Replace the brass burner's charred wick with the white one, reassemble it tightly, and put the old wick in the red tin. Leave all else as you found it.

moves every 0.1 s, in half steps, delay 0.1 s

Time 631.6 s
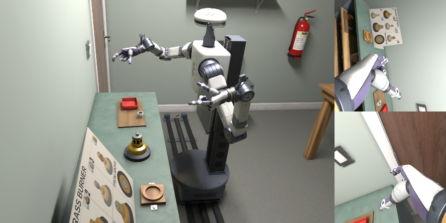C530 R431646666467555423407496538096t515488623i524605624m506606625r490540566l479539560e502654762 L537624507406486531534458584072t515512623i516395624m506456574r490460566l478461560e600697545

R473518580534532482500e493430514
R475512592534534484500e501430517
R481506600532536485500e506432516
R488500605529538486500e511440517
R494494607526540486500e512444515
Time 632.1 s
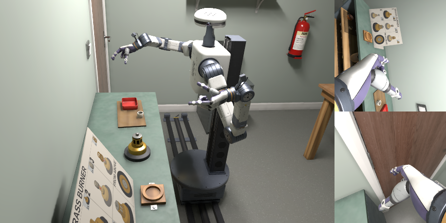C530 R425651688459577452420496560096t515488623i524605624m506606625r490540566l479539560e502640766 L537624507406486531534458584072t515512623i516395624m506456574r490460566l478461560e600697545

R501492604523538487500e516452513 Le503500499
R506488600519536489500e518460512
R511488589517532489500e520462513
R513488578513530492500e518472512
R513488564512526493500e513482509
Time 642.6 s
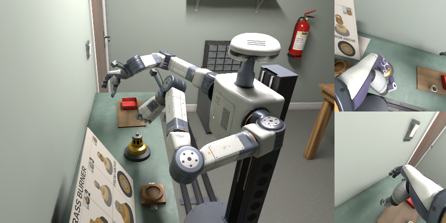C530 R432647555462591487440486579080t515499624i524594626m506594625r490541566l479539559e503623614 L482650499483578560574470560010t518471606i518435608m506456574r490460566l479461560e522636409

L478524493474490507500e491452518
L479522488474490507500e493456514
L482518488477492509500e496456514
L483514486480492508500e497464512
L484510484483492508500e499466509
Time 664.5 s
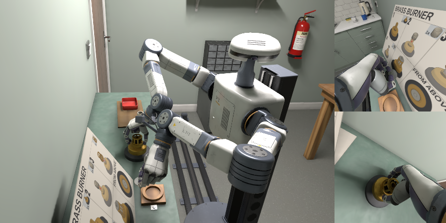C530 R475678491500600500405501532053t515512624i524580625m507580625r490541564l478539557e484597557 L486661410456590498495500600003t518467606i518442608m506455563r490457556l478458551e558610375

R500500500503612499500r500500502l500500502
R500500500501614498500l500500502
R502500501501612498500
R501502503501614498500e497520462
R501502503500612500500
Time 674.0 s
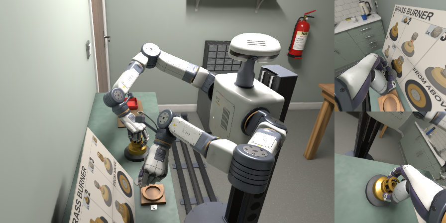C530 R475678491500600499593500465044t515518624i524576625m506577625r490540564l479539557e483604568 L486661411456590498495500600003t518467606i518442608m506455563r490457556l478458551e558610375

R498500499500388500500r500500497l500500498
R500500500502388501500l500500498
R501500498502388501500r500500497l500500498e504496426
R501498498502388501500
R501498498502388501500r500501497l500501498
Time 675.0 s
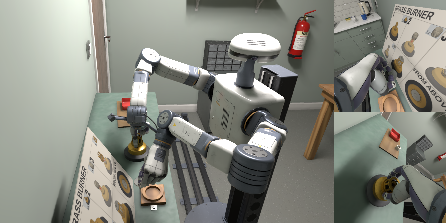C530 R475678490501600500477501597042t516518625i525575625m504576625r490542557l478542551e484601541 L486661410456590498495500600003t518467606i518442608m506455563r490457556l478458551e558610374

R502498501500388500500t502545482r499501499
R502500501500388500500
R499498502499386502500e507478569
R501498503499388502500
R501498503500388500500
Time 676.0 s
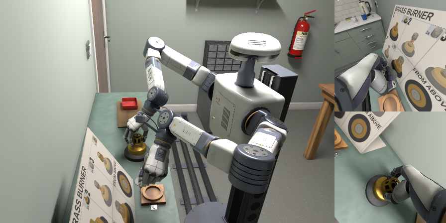C530 R476677490500600502418501443042t515518625i525574625m504576625r490542556l478542551e488599579 L487661411456590498495500600003t518467606i518442608m506455563r490457556l478458551e558610374

R499498502498428499500
R497492501497458501500
R497488501
hold
Rt503542485i496479495m502478493r500501500
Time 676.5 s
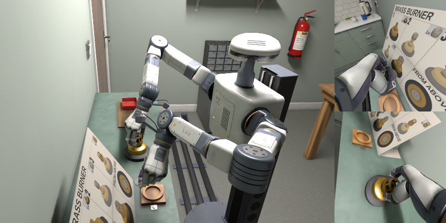C530 R476676491499600501448501414042t515518624i525574625m504576625r490542556l478542551e492599589 L486661411456590498495500600003t518467606i518442608m506455563r490457556l478458551e558610374

R498498499t502537488i496482496m502480494
Rt502534490i497484497m502482495
R500494500t502535489i497482496e504490498
R500482500t503539486i497480495m500479493
R500470500t504541485i496479494
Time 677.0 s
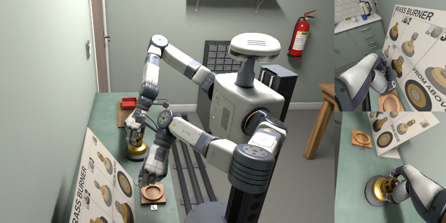C530 R476675490499600501448500415043t514518624i525575625m507577626r490543556l478542551e492598589 L486661411456590498495500600003t518467606i518442608m506455563r490457556l478458551e558610374

R499462502t504539487i496480495
R499456502t504535489i497482496m500481494
R495450504500504500500t504534490i497483496m500482494
R487452513500514500500t504535489i497482496
R467466531500532500500t505539487i497480495m500479493e521484519
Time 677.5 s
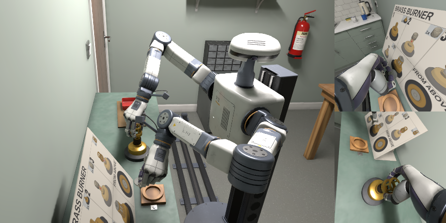C530 R474663492499600501444500417043t514517624i524575625m507577626r490543556l478542551e497593592 L486661410456590498495500600003t518467606i518442608m506455563r490457556l478458551e558610374

R449486548500548500500t505544484i497477494m499477492e516496523
R437502559498558499500t506546482i496476493m499476491e506520528
R431512564500564500500
R435522562500562500500
R442530555500556500500m500476491e491532511
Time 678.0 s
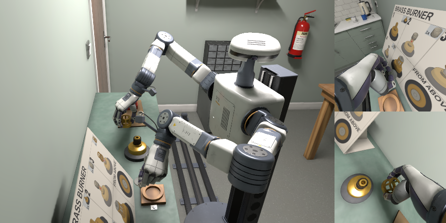C530 R460662505500600500413500450043t514518624i523575625m506577626r490543556l478542551e499595597 L486661411456590498495500600003t518467606i518442608m506455563r490457556l478458551e558610374

R453544545500548500500e483538503
R464560536502536501500
R474576524502524501500e477544494
R487584513502514501500e476554496
R494580506500506500500
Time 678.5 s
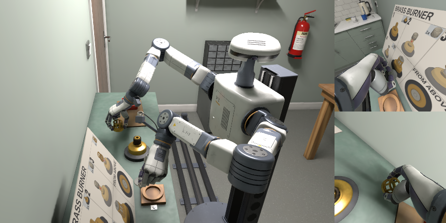C530 R450680515500600500401500484043t515518624i523575625m505576626r490543556l478542551e494608598 L486661410456590498495500600003t518467606i518442608m506455563r490457556l478458551e558610374

R499566502
R501544498
R503526499
R500512500
hold
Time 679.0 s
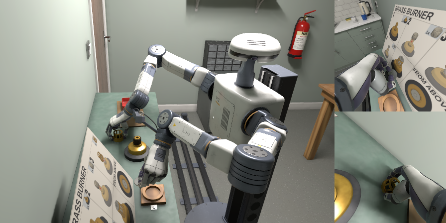C530 R450691516500600500401500484043t515518624i523575625m505576626r490543556l478542551e491613596 L486661410456590498495500600003t518467606i518442608m506455563r490457556l478458551e558610374

hold
R500498500500502500500t505541485i498478494m500478492
R500498500500504500500t502520496i499490498m501490497
R500500500500504500500t500499500i500501500m500501500
R500498500500504500500t499497500i499503500m500503500
R500482500t500496500i499504500m500504500
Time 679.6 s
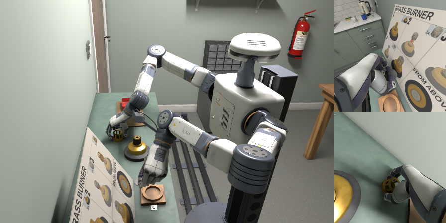C530 R450691516500600500401500487045t515517625i524576625m505577626r490543556l478542551e491613596 L486661410456590498495500600003t518467606i518442608m506455563r490457556l478458551e558610374

R500462500t500489499i499511500m500510500r500499502l500499501
R502440501t500491500i500509500m501509500r500500504l501498505
R503426499t500496500i500504500m501503500r500499504l500498504
R505414496499504502500r500498506l501498504e517460504
R511412491498512503500t500503500r500498505l500499504e513456494
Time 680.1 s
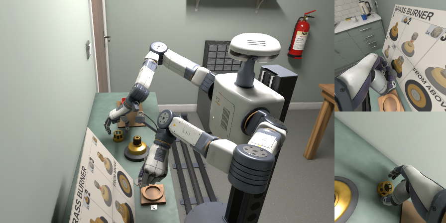C530 R450677516500600499401500488064t515507624i523586625m506587626r490542560l478540555e494606598 L486661411456590498495500600003t518467606i518442608m506455563r490457556l478458551e558610374

R519422482496522507500r500499504l501500504e505458482
R528440476492532509500
R539458466488544511500r500500502
R549474458485554512500l500500501
R554486452481560511500
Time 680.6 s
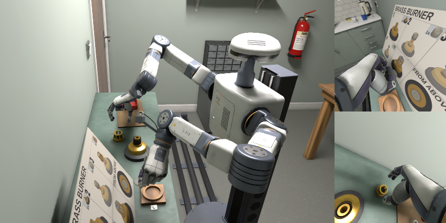C530 R457660509491599493402492517061t515509624i523585626m506585626r490541565l479539559e493596587 L486661411456590498495500600003t518467606i518442608m506455563r490457556l478458551e558610375

R556492448478564512500e477470398
R558494450473564511500e482474394
R557496451473562508500e494468397
R552504458474554507500e503468406
R543514464478544504500e502484425
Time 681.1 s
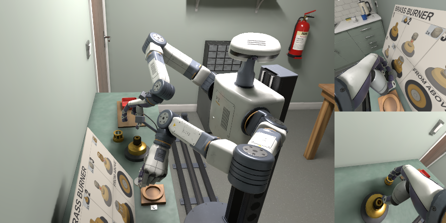C530 R470658497475595482425493565061t515509624i523585626m506585626r490540566l478539560e489590566 L486661410456590498495500600003t518467606i518442608m506455563r490457556l478458551e558610375

R524524478484528502500
R511532491493512500500
R501522498498504499500
R500510500
hold
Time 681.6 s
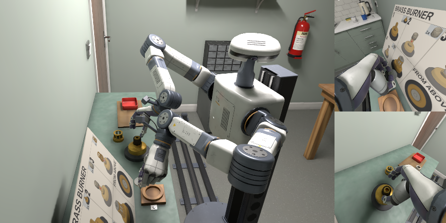C530 R475664491468592477442500581061t515509624i523585626m506585626r490540566l478539560e488590554 L486661411456590498495500600003t518467606i518442608m506455563r490457556l478458551e558610375

hold
R501510498t500505500i501496500m500495500
R503524499
R503534499t500505500i500495500m500495500
R500540500t500504500i500495500m500494500
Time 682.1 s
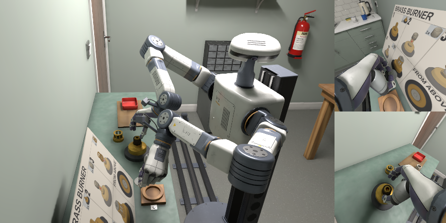C530 R476666491468592477442500581054t515512624i524582626m506581626r490540566l478539560e487591553 L486661411456590498495500600003t518467606i518442608m506455563r490457556l478458551e558610374

R500536500t500504500i500495500m500494500
R502528501t500504500i500495500m500494500
R500516500t500504500i500495500m500494500
Rt500504500i500494500m500494500
Rt500504500i500494500m500494500
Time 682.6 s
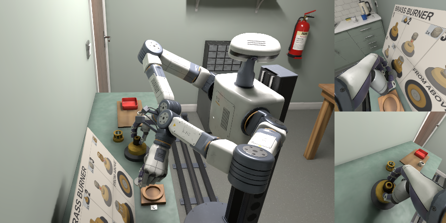C530 R476674491468592477442500581041t515518624i524574626m506573626r490540566l478539560e485596551 L486661410456590498495500600003t518467606i518442608m506455563r490457556l478458551e558610374

Rt500504500i500494500m500494500
Rt500504500i500494500m500494500
Rt500504500i500494500m500499499
Ri500498499m500497498
Rt501510498i499496498m500494497r500500498l501500498
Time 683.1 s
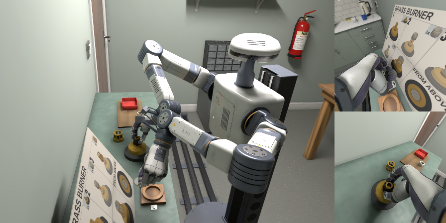C530 R476674491468592478442500581031t515522625i524567626m506568626r490540566l478539560e485596551 L486661411456590498495500600003t518467606i518442608m506455563r490457556l478458551e558610374

Rt501515497i499493498m500490497r500500497
R501498498t501512498i499494499m500492498l501500497
R500484500r500500497
R500470500t501511497r500500497l501500497
R502460501
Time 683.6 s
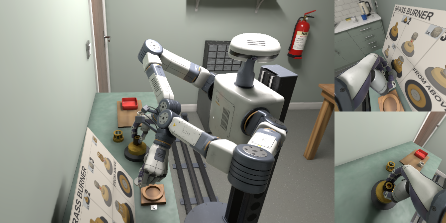C530 R476672491468592477442500581029t515523625i524567626m506567626r490540562l479539557e485595551 L486661411456590498495500600003t518467606i518442608m506455563r490457556l478458551e558610374

R501456503r500500497l500500498
R499452512500502500500l500500498
R494452527501508498500r500501497l500500498e525456531
R488470557501516496500e529456546
R484492585501524496500r500501498l500501498e519480565
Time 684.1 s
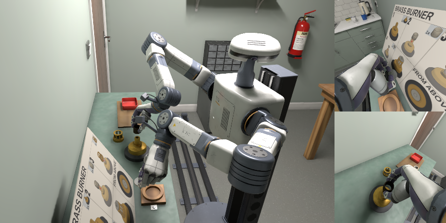C530 R475660495468592479445500583029t515523624i524566626m506567626r490541558l479539553e489588557 L486661410456590498495500600003t518467606i518442608m506455563r490457556l478458551e558610374

R483506602502530497500e508504575
R481512605502530497500e508514578
R481516600501528498500t500513497i499494498r499501499l500501499e509518576
R484522593501528498500t500511498
R486536579503524499500t500513497
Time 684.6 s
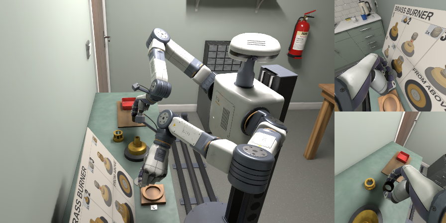C530 R471663522467593488468501595028t515523624i524566625m506567626r490542557l478541551e493587577 L486661411456590498495500600003t518467606i518442608m506455563r490457556l478458551e558610374

R488552564503520499500t501511498i499495499r500501499l500501500
R490568544503514499500
R494578527500508500500e478550507
R498576513500504500500
R501570506
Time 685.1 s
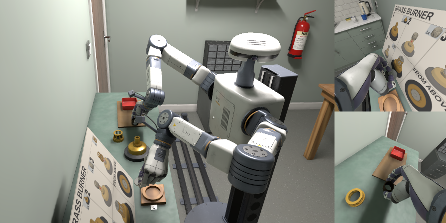C530 R468679536466594493481500598029t515523624i524566625m506567626r490543556l478542551e491598585 L486661410456590498495500600003t518467606i518442608m506455563r490457556l478458551e558610374

R500550500t500513497
R501530498t500512498
R501514498
hold
hold
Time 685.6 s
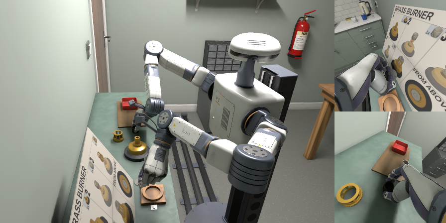C530 R468689536466594494481500598029t515523624i524566625m506567626r490543556l478542551e487604583 L486661410456590498495500600003t518467606i518442608m506455563r490457556l478458551e558610374

R500498500500498500500t500509498i500497499m500495498
R500500500500496500500t500503500i500499500m500498500
R499500502t500499500i500501500m500501500
R499496502500498500500t500497500i500503500m500503500
R500480500500498500500t500495500i500505500m500505500
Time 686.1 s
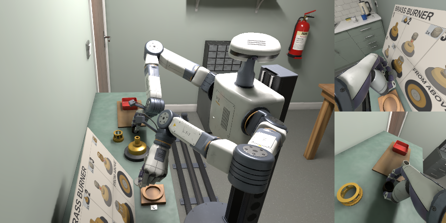C530 R468689536466594493480500598031t515521625i524567626m506568626r490543556l478542551e487604583 L486661410456590498495500600003t518467606i518442608m506455563r490457556l478458551e558610374

R502462501t500484500i500518500m500518499r500500503l501498503
R502442508500502500500t500489500i500516500m500515499r500499504l500499503
R502432523500504500500i500511500r500498507l500499504
R503444550501512503500r500499504l500499502e539478557
R504462580501518503500t500501500r500501504l501498504e547496574
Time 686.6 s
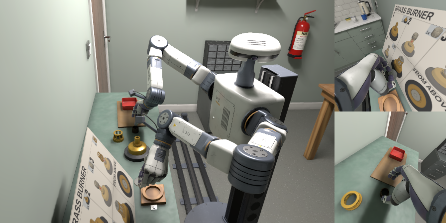C530 R469676539466594493481500598061t515509625i524584626m507584625r490541561l478541555e492599589 L486661410456590498495500600003t518467606i518442608m506455563r490457556l478458551e558610374

R507478598501524503500r500500502e553516590
R505486604499526504500r500500502l501499503e559530592
R506498595499524504500e555538583
R506510578501518503500r500499501l500500502
R504524548502512501500r500499501
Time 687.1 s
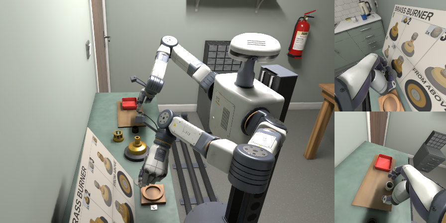C530 R470672566462593500503501600060t515510625i524584626m507585625r490541565l479539559e509606615 L486661411456590498495500600003t518467606i518442608m506455563r490457556l478458551e558610374

R500530522502506501500
R499520504r500500501
hold
hold
hold
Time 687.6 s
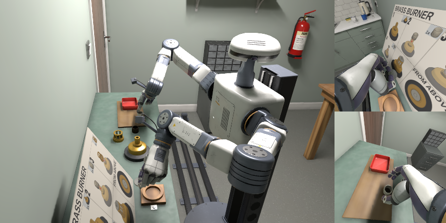C530 R471676569462592502505500600060t515510625i524584626m507585625r490540566l478539560e509609616 L486661410456590498495500600003t518467606i518442608m506455563r490457556l478458551e558610374

R502510504t500504500i500496500m500495500
R506524506
R506534506t500504500i500495500m500495500e497526505
R502538504t500504500i500495500m500495500e491528499
R501538503t500504500i500495500m500495500e491522499
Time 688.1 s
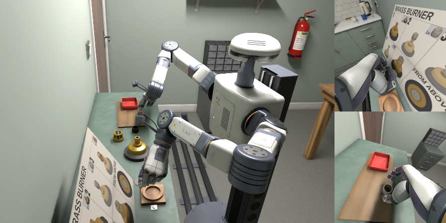C530 R472683570462592502505500600050t515514625i524579626m507579625r490540566l478539560e508613617 L486661411456590498495500600003t518467606i518442608m506455563r490457556l478458551e558610374

R502530501t500504500i500495500m500495500e492516494
R501516498t500504500i500494500m500495500e496512499
Rt500504500i500494500m500495500
Rt500504500i500494500m500495500
Rt500505500i500494500m500495501
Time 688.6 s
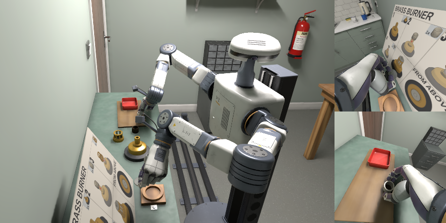C530 R472687570462592502505500600036t515520625i524570626m506571625r490540566l478539560e507616616 L486661410456590498495500600003t518467606i518442608m506455563r490457556l478458551e558610374

Rt500505500i500494500m500495501
Rt500505500i500494500m500495500
Rt500502499i500498499m500498499
Rt501508498i499496498m500496498r500500499l501501499
Rt501516496i498494498m500494497r500500497l501500497
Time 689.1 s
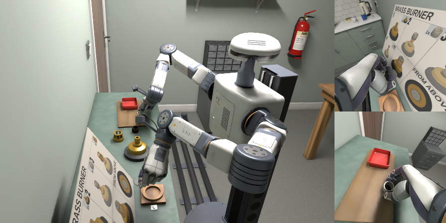C530 R472687570462592502505500600030t515522624i524566625m507567625r490540566l479539560e507616616 L486661411456590498495500600003t518467606i518442608m506455563r490457556l478458551e558610374

R500498500t502520495i498492498m499492497
R500484500r500500497l501500497
R500466500t501518496i499491498r500500497l501500497
R500444500t501517496
R501426496r500500497l500500498
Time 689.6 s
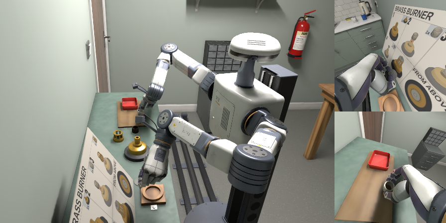C530 R472682570462592502505500600028t515524624i524566626m506567625r490540562l479539555e508615617 L486661411456590498495500600003t518467606i518442608m506455563r490457556l478458551e558610374

R502420482502496501500r500500497l500500498
R502424468501492498500
R501438448501488498500r500501497l500501498e480450465
R502454429501482498500e469440446
R504472411502478497500e458440429
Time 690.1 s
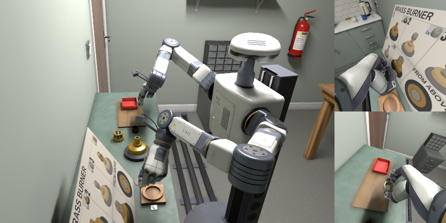C530 R472663561462593500498500600028t515524624i524566626m506567625r490541558l479540553e508607615 L486661411456590498495500600003t518467606i518442608m506455563r490457556l478458551e558610374

R506486398501476496500e453448416
R506492391501472496500r499501499l500501499e458442405
R506494391499472497500e468440400
R507494389499472497500e473452400
R508496387499470497500t500517496r500502499l500501500e473470403
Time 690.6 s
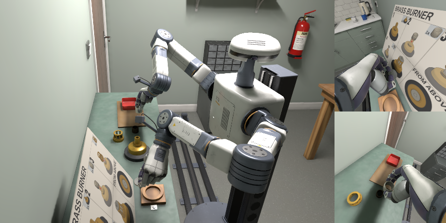C530 R473659533466594492475499597028t515524624i524566626m506567625r490542556l478541551e497591591 L486661410456590498495500600003t518467606i518442608m506455563r490457556l478458551e558610375

R506496386498470499500e477480408
R505494388498472499500e482484411
R507494389498472499500e487490412
R506496393498472499500e491494420
R504510414497476501500
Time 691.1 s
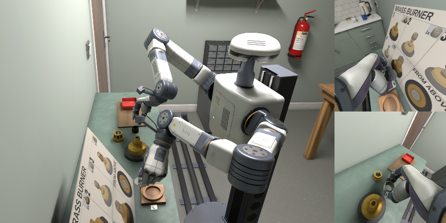C530 R475658503470594484450499587027t514524624i524565626m506567625r490543556l478542551e492585565 L486661410456590498495500600003t518467606i518442608m506455563r490457556l478458551e558610375

R503524442497484501500
R501532469497492501500
R499530490499496502500
R501518498
hold
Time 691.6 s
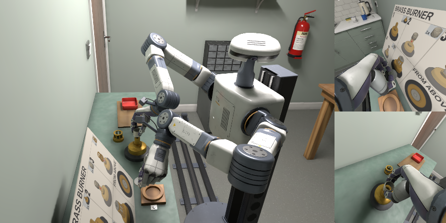C530 R476665491472594480442500581027t514524624i524565626m506567625r490543556l478542551e489588553 L486661411456590498495500600003t518467606i518442608m506455563r490457556l478458551e558610375

hold
hold
hold
R497502501
R497504498
R498508499
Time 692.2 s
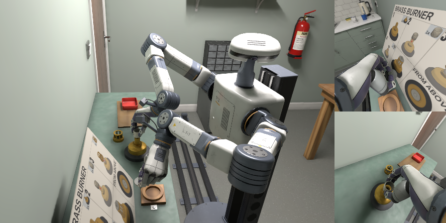C530 R475665491471594480441500581027t514524624i524565626m506567625r490543556l478542551e489588553 L486661411456590498495500600003t518467606i518442608m506455563r490457556l478458551e558610374

R500510500
R500512500
R500512500t502517496i499490497
R500512500
R500512500
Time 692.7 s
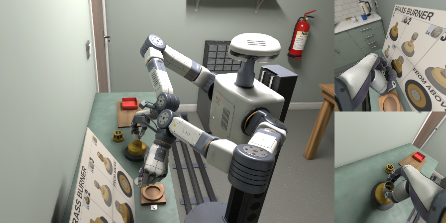C530 R475668491471594480442500581027t514524624i524565626m506567625r490543556l478542551e488590552 L486661410456590498495500600003t518467606i518442608m506455563r490457556l478458551e558610374

R500512500
R500510500
R500510500
R502512501
R500512500
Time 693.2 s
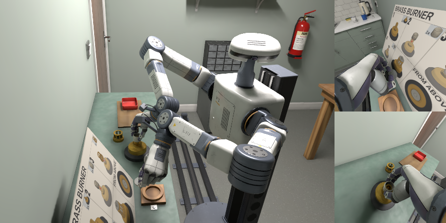C530 R475671491471594480441500581027t514524624i524565625m506567625r490543556l478542551e487591551 L486661410456590498495500600003t518467606i518442608m506455563r490457556l478458551e558610374

R500512500
R500512500
R500512500
R500512500
R500510500
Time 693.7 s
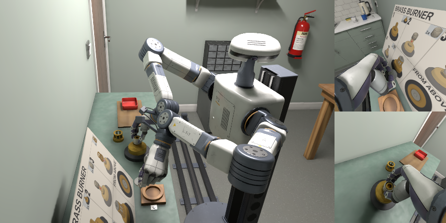C530 R475674491471594480441500581027t514524624i524565625m506567625r490543556l478542551e486593550 L486661411456590498495500600003t518467606i518442608m506455563r490457556l478458551e558610374

R500506500
R500500500t503517496i498491497
hold
hold
hold
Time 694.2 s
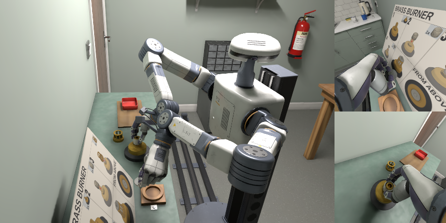C530 R475674491471594480441500581027t515523624i524565625m506567625r490543556l478542551e486593550 L486661410456590498495500600003t518467606i518442608m506455563r490457556l478458551e558610374

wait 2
Rt501510498i499495499m500496499
R500500500500498500500t500501500i500499500m500499500
R500500500500496500500t500498500i500502500m500502500
R500498500500496500500t500496500i500504500m500504500
R500484500t500492500i500512500m500510500r500499502l500499501
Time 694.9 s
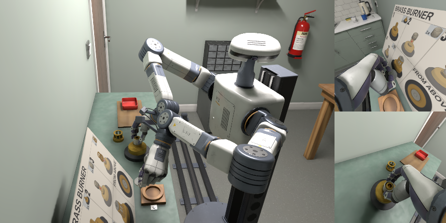C530 R475674491472594479440500580032t515521624i524567625m506569625r490543556l478542551e486593551 L486661411456590498495500600003t518467606i518442608m506455563r490457556l478458551e558610374

R499468502500498500500t500479500i500523500m500521500r500498504l501498503
R498450503501498498500i500523500m500521500r500496505l501497504
R494442506503492499500t500487500i500515500r500498506l501499505
R482456517510476499500r500500504
R467476528520458499500r500501503l500500503
